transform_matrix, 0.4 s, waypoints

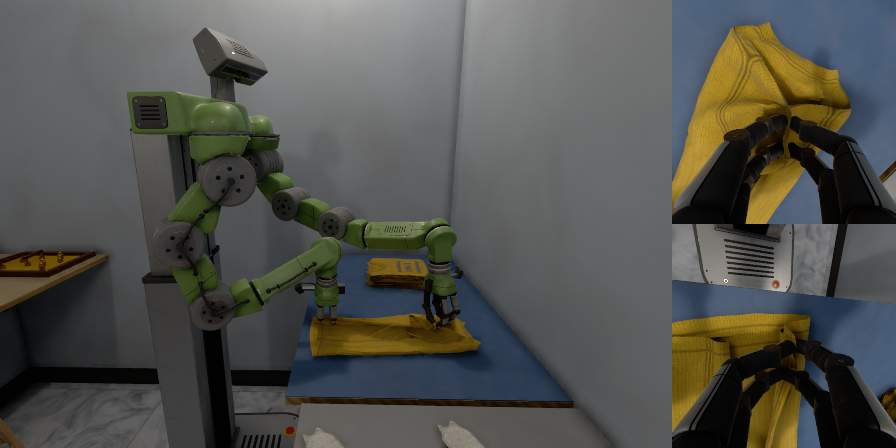R 295 -16 35, -2 33 -95, -5 94 33, 0, tips 19 5 140, 18 13 149, -18 2 146, -18 -7 146. L 623 -83 57, 8 -4 -100, 48 -88 7, 0, tips 17 12 146, 18 -3 147, -18 -6 147, -18 10 147. Base. Camera 314 -956 563, 1 97 -24, 100 -2 -1
right matrix: -0.999 -0.049 -0.019 0.295 -0.053 0.944 0.325 -0.016 0.002 0.326 -0.946 0.035; gripper: 0.000; thumb: 0.019 0.005 0.140; index: 0.018 0.013 0.149; middle: -0.018 0.002 0.146; ring: -0.018 -0.007 0.146
left matrix: 0.875 0.478 0.075 0.623 0.481 -0.876 -0.042 -0.083 0.046 0.073 -0.996 0.057; gripper: 0.000; thumb: 0.017 0.012 0.146; index: 0.018 -0.003 0.147; middle: -0.018 -0.006 0.147; ring: -0.018 0.010 0.147
base: 0.000 0.000 0.000

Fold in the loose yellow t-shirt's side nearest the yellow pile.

right matrix: -0.999 -0.052 -0.012 0.295 -0.053 0.949 0.311 -0.020 -0.005 0.311 -0.950 0.030; thumb: 0.018 0.034 0.114; index: 0.018 -0.047 0.086; middle: -0.018 -0.049 0.086; ring: -0.018 0.046 0.089
left matrix: 0.805 0.586 0.093 0.624 0.592 -0.805 -0.051 -0.093 0.045 0.096 -0.994 0.036; thumb: 0.018 -0.035 0.110; index: 0.018 0.051 0.083; middle: -0.018 0.048 0.087; ring: -0.018 -0.046 0.088
base: 0.000 0.000 0.001
